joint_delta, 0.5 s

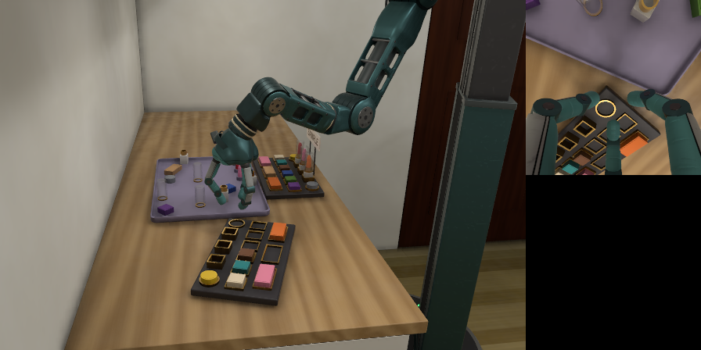R joints -53 26 87 -21 -79 -149, 410 375 66, 0 0 -100, -94 -34 -1, 41, tips 0 -29 152, 25 15 152, -25 14 152. Torso joints 662. Base. Camera 90 1280 510, 25 -89 -37, -96 -28 2

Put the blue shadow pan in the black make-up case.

R666436608586490360499t500501500i500500500m500500500 B500500500
